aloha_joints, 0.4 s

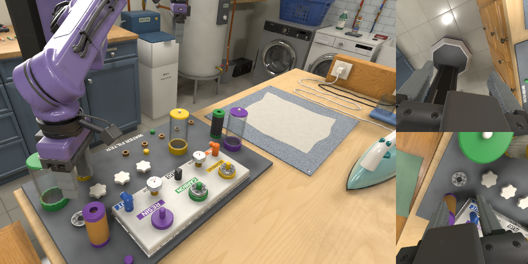R joints 137 34 -88 90 69 -76 103, 124 -725 133, 1 0 -100, 26 97 0, 49. L joints 126 5 77 87 95 101 -136, 416 -74 247, 0 0 -100, 0 -100 0, 94. Torso joints 750. Base. Camera 244 -1114 509, 23 79 -56, 97 -22 8
[2.203, 0.089, 1.337, 1.511, 1.666, 1.771, -2.377, 1.00, 2.390, 0.587, -1.531, 1.576, 1.212, -1.327, 1.804, 0.53, 0.750, 0.000, 0.000, 0.000]

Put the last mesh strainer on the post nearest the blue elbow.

[2.204, 0.091, 1.337, 1.515, 1.665, 1.770, -2.375, 1.00, 2.304, 0.711, -1.413, 1.579, 1.236, -1.157, 1.724, 0.53, 0.750, 0.000, 0.000, 0.000]
